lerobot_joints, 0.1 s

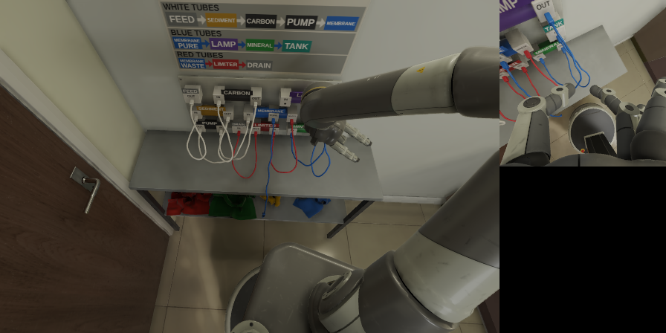R joints 28 34 63 127 113 -60 29, 561 129 1116, 45 -19 -87, -23 -97 9, 26, tips 0 -26 176, 30 125 157, 0 24 178, -30 116 165. Torso joints 917. Base. Head 22 60. Camera 2 182 1770, 47 19 -86, 37 -93 0
{"j1.pos": 28.0, "j2.pos": 34.3, "j3.pos": 62.8, "j4.pos": 126.6, "j5.pos": 112.9, "j6.pos": -59.9, "j7.pos": 28.8, "grip.pos": 17, "thumb_x.pos": 0.0, "thumb_y.pos": -25.8, "thumb_z.pos": 175.9, "index_x.pos": 30.3, "index_y.pos": 124.5, "index_z.pos": 157.2, "middle_x.pos": 0.0, "middle_y.pos": 23.5, "middle_z.pos": 178.1, "ring_x.pos": -30.3, "ring_y.pos": 115.6, "ring_z.pos": 164.7, "t1.pos": 917.1, "forward.pos": 0.0, "left.pos": 0.0, "turn_left.pos": 0.0, "pan.pos": 21.9, "tilt.pos": 59.8}

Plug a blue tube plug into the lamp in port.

{"j1.pos": 24.9, "j2.pos": 35.3, "j3.pos": 60.9, "j4.pos": 124.5, "j5.pos": 122.9, "j6.pos": -63.2, "j7.pos": 31.1, "grip.pos": 17, "thumb_x.pos": 0.0, "thumb_y.pos": -26.0, "thumb_z.pos": 175.9, "index_x.pos": 30.3, "index_y.pos": 123.8, "index_z.pos": 157.5, "middle_x.pos": 0.0, "middle_y.pos": 23.1, "middle_z.pos": 178.0, "ring_x.pos": -30.3, "ring_y.pos": 120.5, "ring_z.pos": 160.2, "t1.pos": 917.2, "forward.pos": -0.1, "left.pos": 0.0, "turn_left.pos": 0.0, "pan.pos": 21.9, "tilt.pos": 59.8}
